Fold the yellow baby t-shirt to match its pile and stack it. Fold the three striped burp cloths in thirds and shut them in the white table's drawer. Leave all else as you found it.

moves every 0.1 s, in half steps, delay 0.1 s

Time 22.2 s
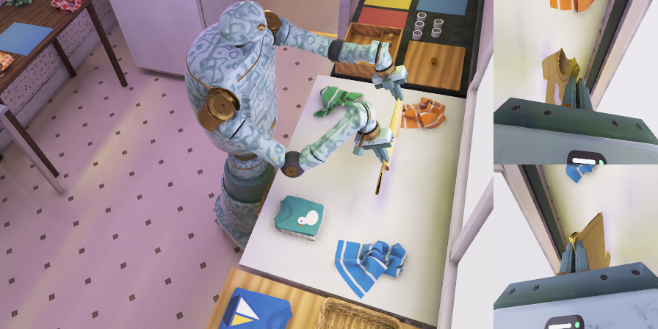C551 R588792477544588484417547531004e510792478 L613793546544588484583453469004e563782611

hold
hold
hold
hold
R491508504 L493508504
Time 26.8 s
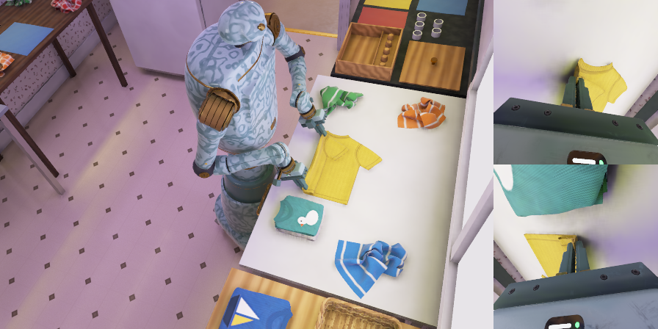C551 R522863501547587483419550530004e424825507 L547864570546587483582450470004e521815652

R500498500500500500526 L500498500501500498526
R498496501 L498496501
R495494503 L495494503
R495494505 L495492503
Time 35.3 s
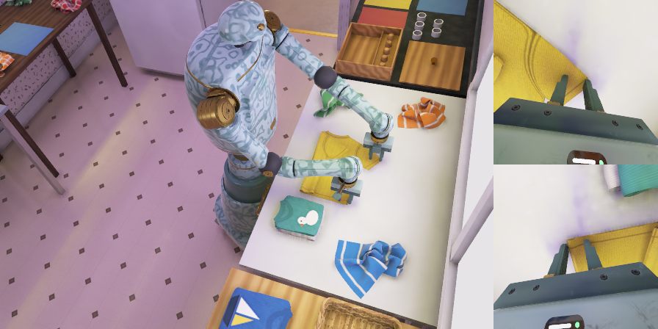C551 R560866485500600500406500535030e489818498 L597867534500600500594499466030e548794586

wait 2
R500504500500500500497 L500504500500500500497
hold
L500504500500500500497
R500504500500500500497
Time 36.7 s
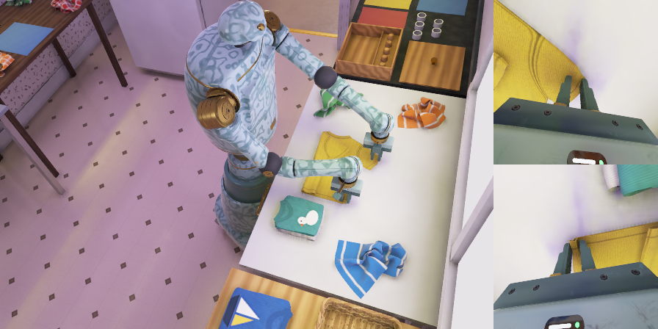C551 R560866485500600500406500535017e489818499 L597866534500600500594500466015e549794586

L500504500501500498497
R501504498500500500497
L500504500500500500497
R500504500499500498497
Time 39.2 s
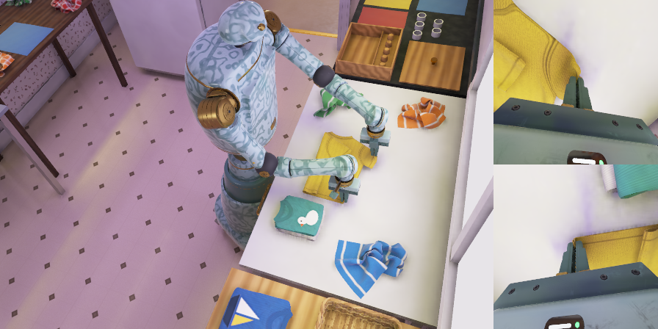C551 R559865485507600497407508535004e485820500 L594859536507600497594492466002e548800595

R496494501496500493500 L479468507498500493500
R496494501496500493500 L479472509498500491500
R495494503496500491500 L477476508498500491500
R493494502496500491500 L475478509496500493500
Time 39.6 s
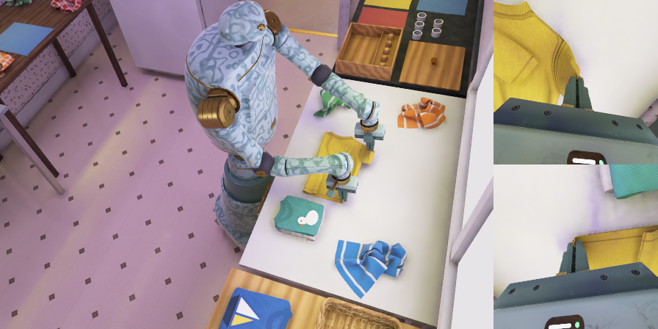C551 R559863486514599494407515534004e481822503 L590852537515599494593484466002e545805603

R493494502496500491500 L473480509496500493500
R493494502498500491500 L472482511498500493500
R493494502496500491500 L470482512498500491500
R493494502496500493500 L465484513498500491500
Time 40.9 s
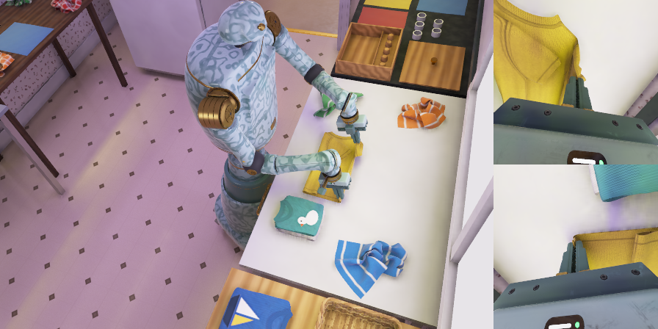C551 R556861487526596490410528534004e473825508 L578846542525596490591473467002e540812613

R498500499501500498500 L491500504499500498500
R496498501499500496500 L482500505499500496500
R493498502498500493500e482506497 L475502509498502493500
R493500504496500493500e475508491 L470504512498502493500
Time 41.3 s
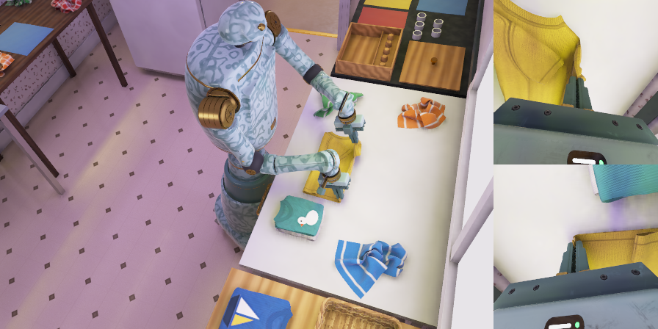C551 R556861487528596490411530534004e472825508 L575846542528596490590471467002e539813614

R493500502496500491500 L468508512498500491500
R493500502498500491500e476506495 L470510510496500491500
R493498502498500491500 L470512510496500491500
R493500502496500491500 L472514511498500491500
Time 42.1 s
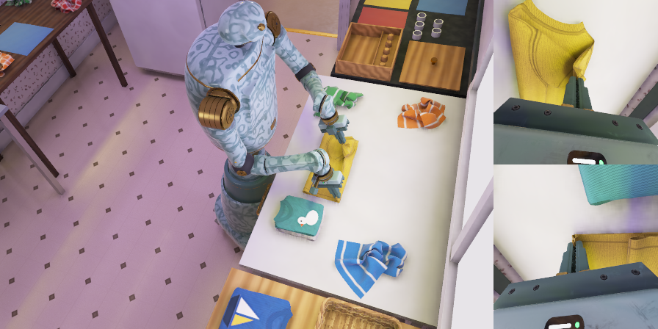C551 R553861488539591486415541532004e463828509 L564851547539591485585458468002e531818624

R496504501498500493500e480502498 L479524507498500493500
R496504501496498493500e482502505 L481528507498500493500
R496504501496500493500e481504501 L484530506498500493500
R497504503498500493500 L484530506498500493500
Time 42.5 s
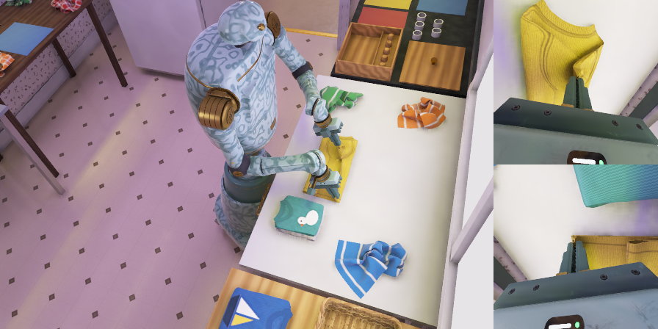C551 R552862488544589484417547531004e459828509 L560856548544588484583453469002e528819629

R498504501 L486526504497500495500
R498504501499500496500 L493518504
Re493500496 L498510501499500498500
R500500500
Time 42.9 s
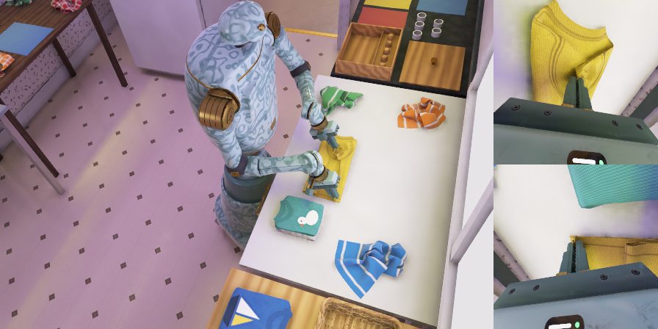C551 R552863488547587483419550531004e456829509 L558861549546587482581450470002e526820631

hold
hold
hold
R498498499500500500520 L498498501500500500522
R496496501 L498496501
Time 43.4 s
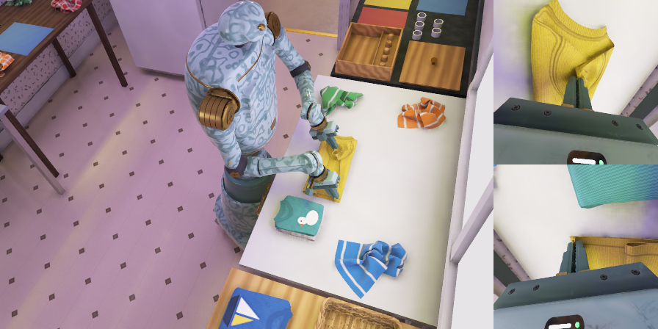C551 R552863488547587483419550531006e456829508 L557862549547586482581450470002e526820632

R496496501498500499500 L495494503
R495496503 L493494504
R493496502 L493496504502498501500
R493496502 L493498502
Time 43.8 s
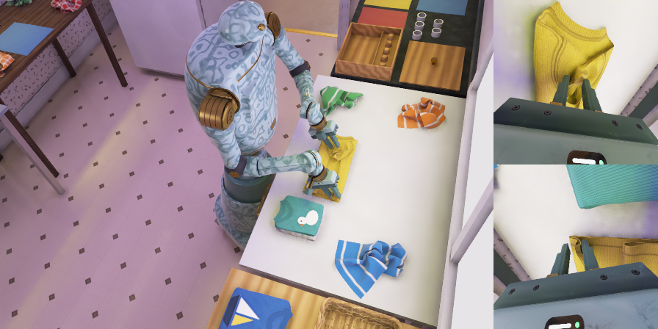C551 R551862488547586482419550530024e455829508 L556861550547586482581450470024e525820632

R493498502 L491498502500500500500
R493498502 L491498502
R495498503 L493498502
R498498501 L495498503
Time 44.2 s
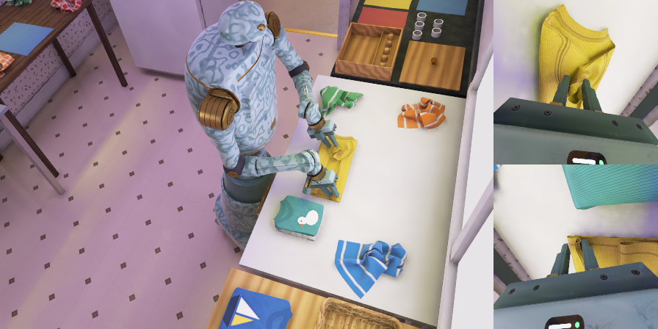C551 R550862489547586482419550530024e454829509 L555860550547587483581450470024e524820632

R498498501
hold
hold
R500500500
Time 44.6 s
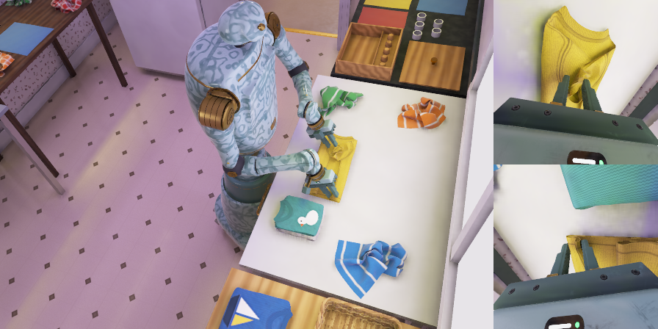C551 R549862489547586482419550530024e453829509 L554860550547587483581450470024e524820632

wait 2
R491498504499500502500 L491498504499500502500
R481498507501500504500 L481496507501500502500
R475496509501500504500 L474494511503500505500
R475494509502500507500 L474490511502500507500
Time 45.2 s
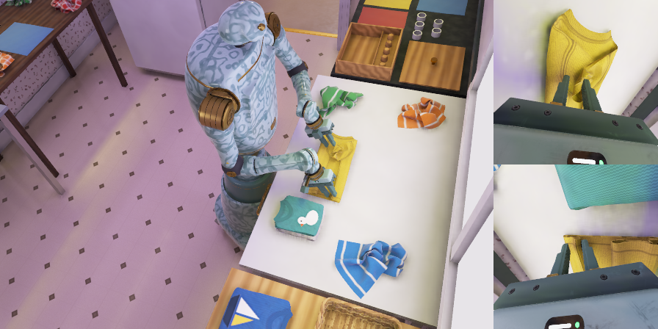C551 R547861490546587483418549530024e452829509 L552860552546587483582451470024e523821633

R479490507503500511500 L478486511504500509500
R488486505506500514500 L485482508504500514500
R491478502508500517500 L490476507506500516500
R491472502508500517500 L490470506508500517500
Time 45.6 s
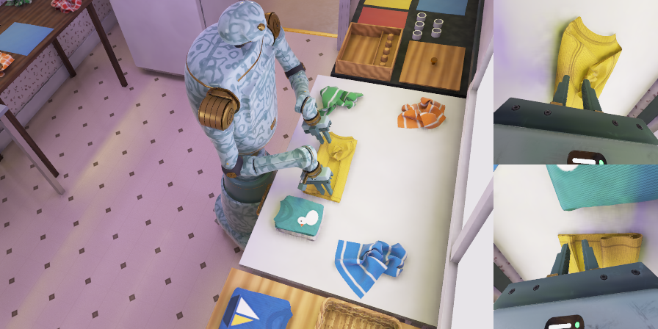C551 R543859491538591486414541532024e452829508 L548857554538591485586459468024e520822633

R493464502506500516500e536496454 L492466506508500517500e493506473
R493458502506500516500 L494462507506500516500
R496464499504500514500 L496466505505498512500
R498474499504500509500 L497476503504498509500
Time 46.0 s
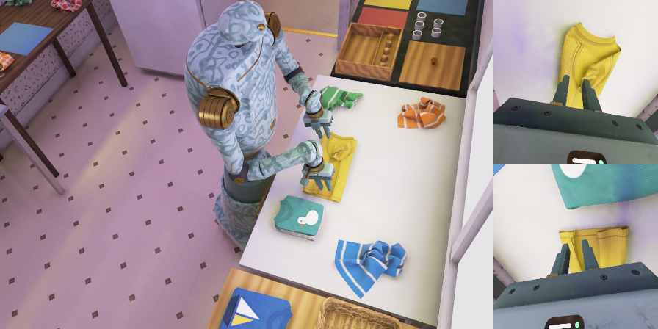C551 R541851492527596490410529533024e459828499 L546849555527596489590471467024e518823628

R498486499503500505500 L499488502503500505500
L499496502
hold
hold
hold
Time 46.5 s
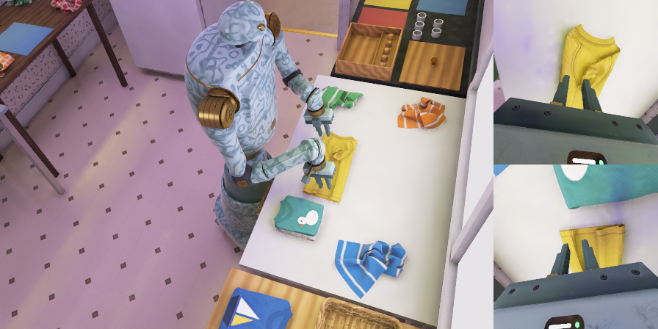C551 R541849492524597491409526533024e463827495 L546847555524597491591474466024e517824624

L499498498e534486512
R499498502 Le570470524
Le586458528
L499500502e582452525
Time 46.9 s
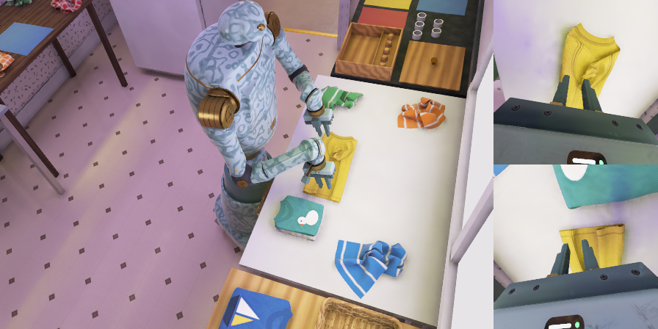C551 R541849492524597491409526533024e463827495 L546847555524597491591474466024e523821627

L498500501e580446520
L498500501499500502500e575442513
R500500500 Le571440507
Le566438502
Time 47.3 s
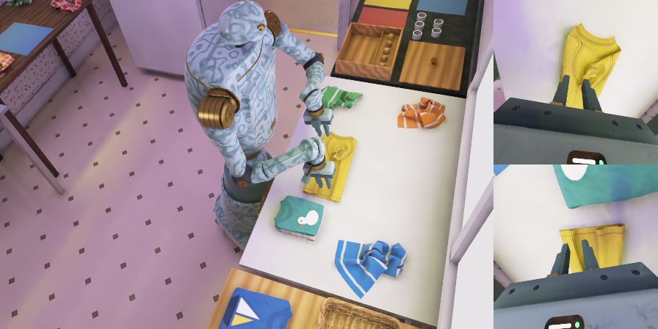C551 R541849492524597491409526533024e463827495 L546847555525597491591474467024e540811630

R500500500500500500508 L498498499499500502508e559440496
R502500499499492502500 L493498494498494501500e534464489
R507498496499484504500 L491500487496486501500
R512498495498476506500 L487500478494478500500
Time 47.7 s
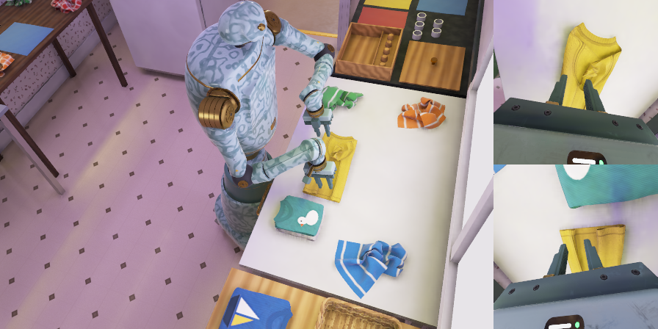C551 R542849492524597492408525530032e463827494 L545847554525596491592474470032e551800630

R516500496498470506500 L485500473493472502500
R516500496498466506500 L482500468491470502500
R516500496498466506500 L482500466492470500500e499504460
R514502496498466506500 L482500466492470500500e499502460
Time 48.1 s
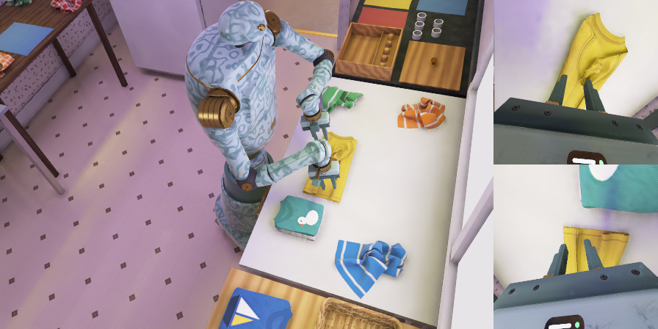C551 R545849491520598495402521505032e468825488 L542847547527596491596473493032e550802621

R514502496499466504500 L484500467492470500500
R511502497499466504500 L482502466492470500500
R511500497498466506500 L483500464492472500500
R511500497498466506500 L484500462490472499500
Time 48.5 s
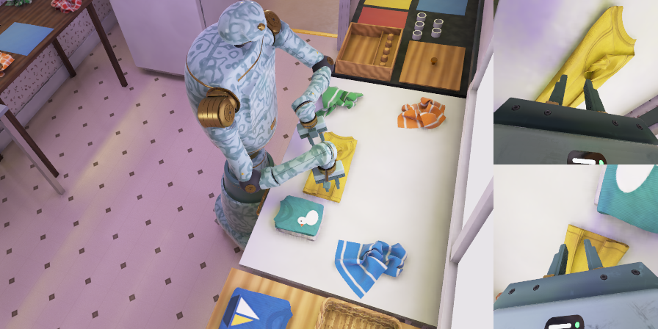C551 R548850490518598499403517483032e471823485 L539847541529595491595473513032e549804615

R511500497498466506500 L485502463490470499500
R509502496498468506500 L484502462492470500500
R507502496498468506500e517492492 L484502462492470500500
R507502498498466506500e516496500 L484502460492470500500
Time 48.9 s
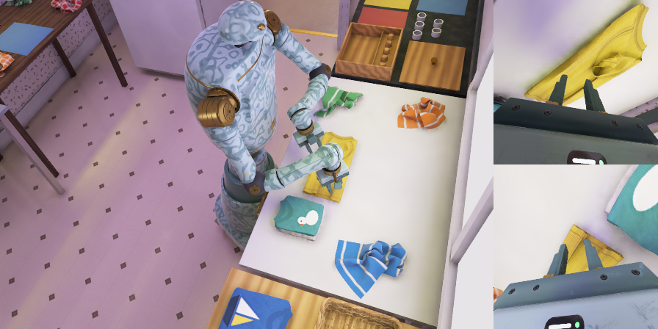C551 R550850489513599501409512460032e475820480 L536848533531595491590474536032e545806606

R506502500498466506500 L484502460492470500500
R506504500498466506500e516492496 L484502460490470499500
R505504497498468506500 L483504458490470499500
R504504499501468504500e511498505 L483506458491470502500
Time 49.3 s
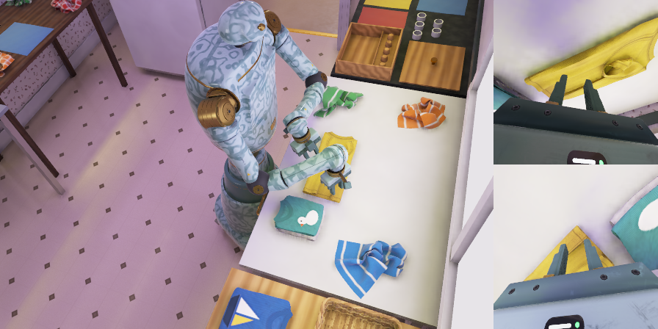C551 R552851489508600502422508438032e478819479 L532848524534594492579476556032e540808597

R502504499501468502500e509500511 L485506456491470502500
R502508501501470502500e504502516 L485510456489470501500
R502512501502472501500e504504516 L484516454489468501500
R503514503502470501500e503506518 L484522452489468501500
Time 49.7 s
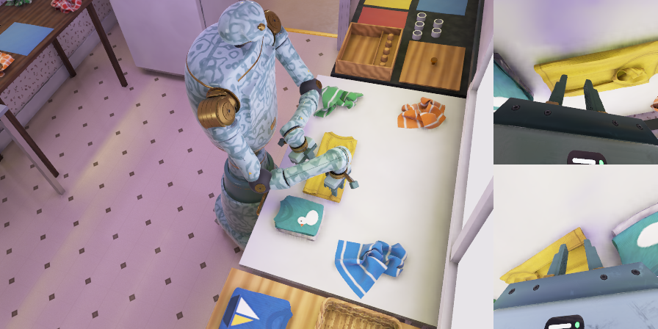C551 R552852488505600505438507422032e480818481 L529850515534594494564481574032e534809588

R502516501502470501500e503502511 L485524450489468501500
R502518501502470501500e502502509 L485526450489468501500
R500520500502472501500e500502506 L485528450489470501500e475484456
R499516502502478501500 L488522461492476500500e484482462
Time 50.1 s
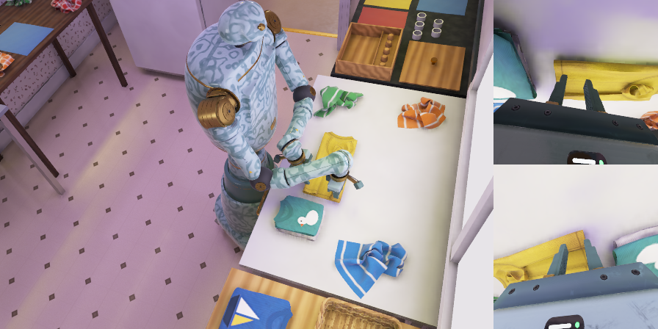C551 R553856489503600507457508410032e481819484 L526856504535594496544487589032e526808578

R500500500500500500500 L500500500500500500500e500500500
hold
hold
hold
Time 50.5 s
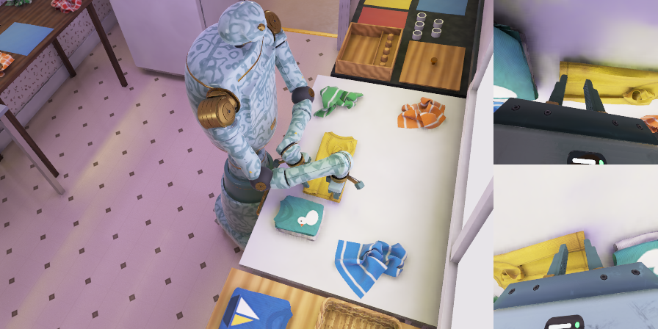C551 R553857489503600508459508409032e481819484 L526857503535594496542488590032e525808576

hold
hold
R501498504 L501498504 B500499500
R502498507 L502498509 B500497500
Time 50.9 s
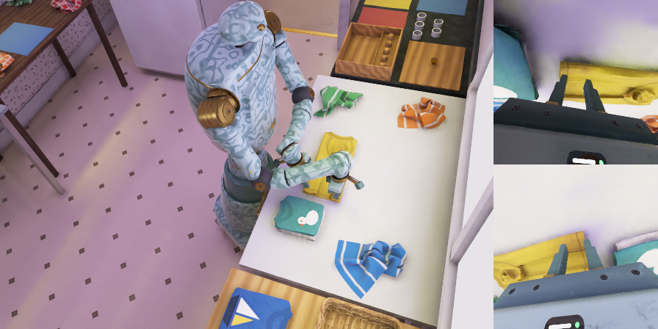C551 R553857489503600508459508409032e481819484 L526857503535594496542488590032e525808576

R503498511 L503500511 B500494500
R506500516 L506500516 B500491500
R509500521 L507498521 B500489500
R509500525 L509500525 B500487500
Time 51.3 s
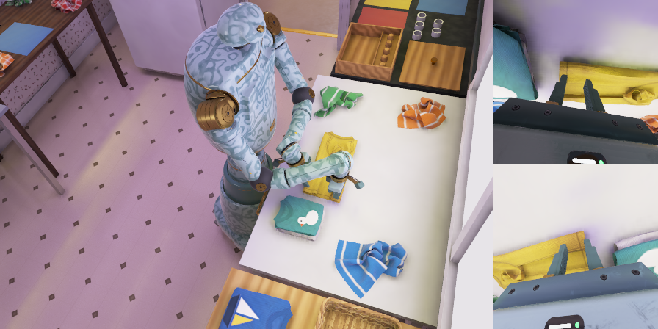C551 R553857489503600508459508409032e481819483 L526857503535594496542488590032e525809576

R509498527 L509500527 B500486500
R509498527 L509500527 B500485501
R509500527 L509498527 B500485501
R509500527 L509500525 B500486500
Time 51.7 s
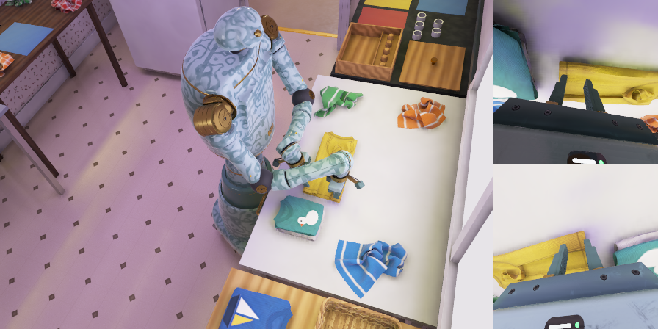C551 R553857489503600508459508409032e481819481 L526857503535594496542488590032e525811576

R508498525 L510500524 B500488500
R507498521 L507500521 B500489500
R506500516 L506498516 B500492500
R504500509 L504498509 B500495500
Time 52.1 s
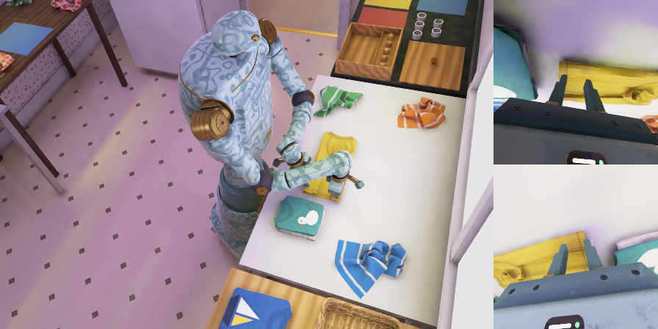C551 R553857489503600508459508409032e481819480 L526857503535594496542488590032e525812576

hold
hold
L499500502
hold
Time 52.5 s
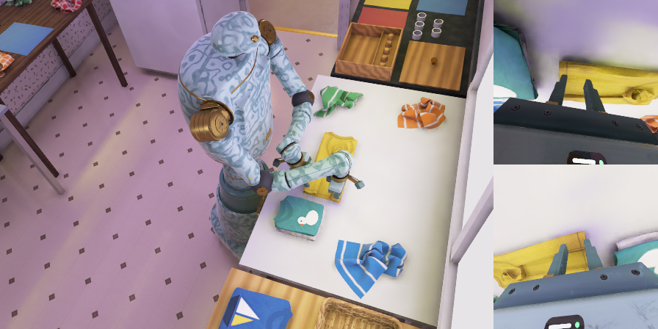C551 R553857489503600508459508409032e481819479 L526857503535594496542488590032e525813576

hold
hold
Re501496482
Re502492463
R501498498e505488454
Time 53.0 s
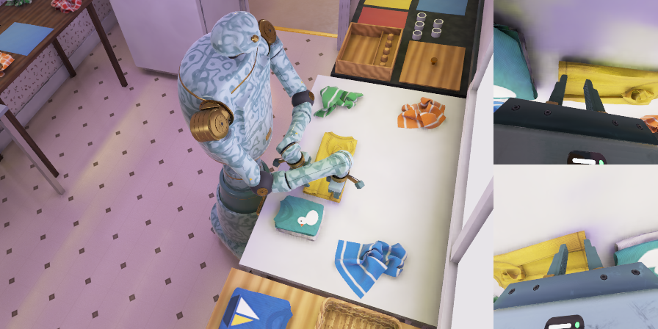C551 R553857489503600508459508409032e481819478 L526857503535594496542488590032e525813576

Re504486455
Re503488468
hold
hold
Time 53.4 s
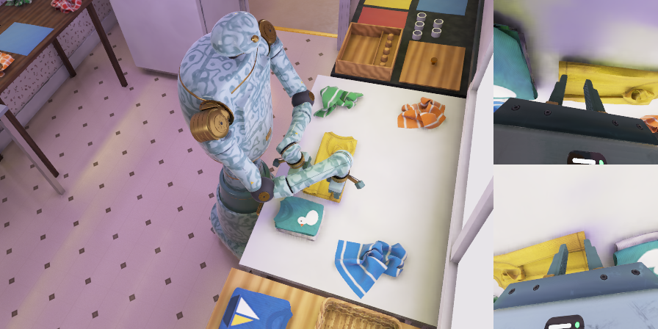C551 R553857489503600508459508409032e482816469 L526857503535594496542488590032e525813576

hold
R498502499500498500500 L498502493498498499500
R499508498502494499500 L496508484496494501500
R497514495502492499500e490508512 L495514480493490502500
R497518497502490499500e489512518 L495518482493488502500
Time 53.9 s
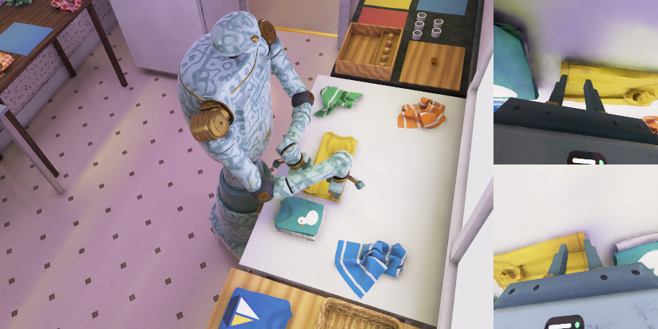C551 R553858489503600508461509408032e482816469 L526858502535594496540489591032e524813575

R496522499e490512520 L496522486496492501500
R498524499501496498500e492510521 L496524493
R498520499e494508521 L497520497498500499500
R500516500500500500500e497506518 L498516499
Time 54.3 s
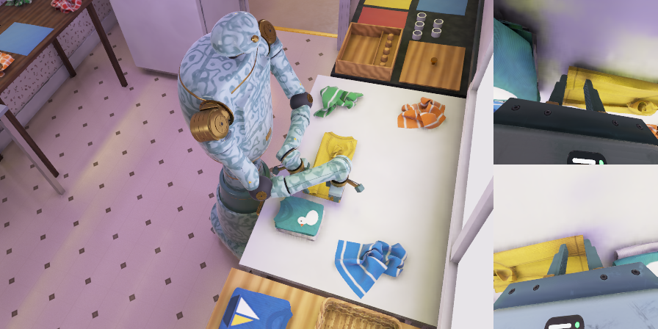C551 R553863488504599510466511407032e479819474 L525863499534594495535492593032e523812573

R500508500e499504510
L500502500
hold
hold
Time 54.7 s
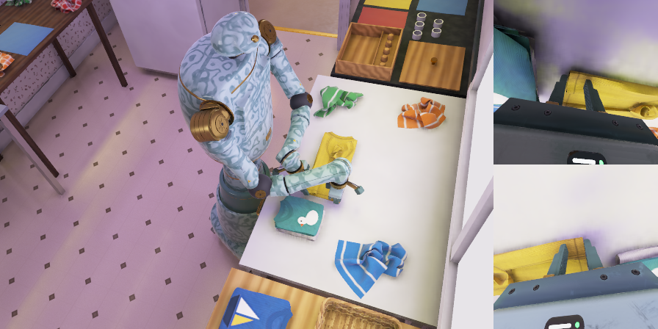C551 R553864488504599510466511407032e479819475 L525865499534594494535493593032e523813573

hold
hold
R499502502 L500502500
R499506502 L500504500
R500506500 L502504501
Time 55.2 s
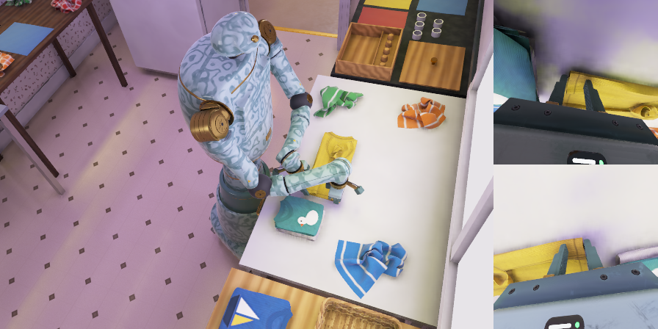C551 R553865488504599510466511407032e479819476 L525865499534594494535493593032e523813573

R500506500 L502504501500500500497
L502504501500500500509
R499506502
hold
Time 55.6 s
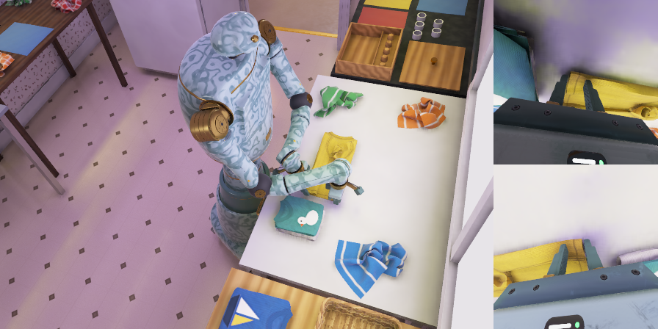C551 R553866488504599510466511407032e479819476 L525865498534594494535493593031e523813573

L502504501
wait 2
R499506502500500500497 L502504501500500500497
hold
R499504502 L500504500499500502497
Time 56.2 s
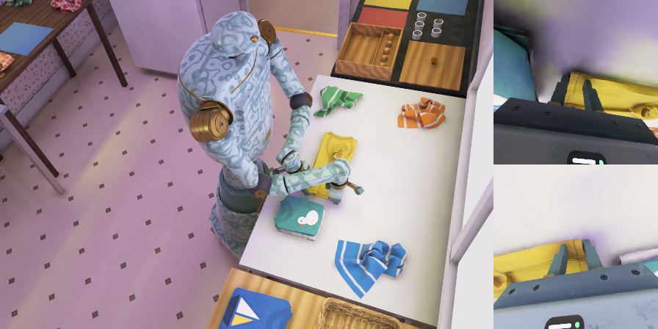C551 R553866488504600509466510407029e479819476 L525865498535594494535493593029e523813573

R500504500502500501497 L500506500
L500506500500500500497
R498506499500500500497 L500504500
L500504500499500502497
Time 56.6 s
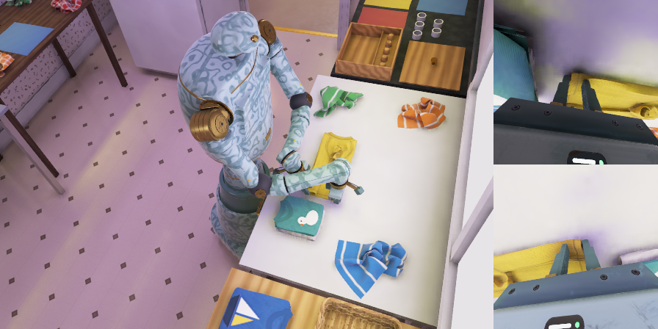C551 R553866488504599510466511407024e479819477 L525865499535594495535492593024e523813573

R498504499500500500497
L500506500498500499497
R499506498500500500497
L498504499499500502497
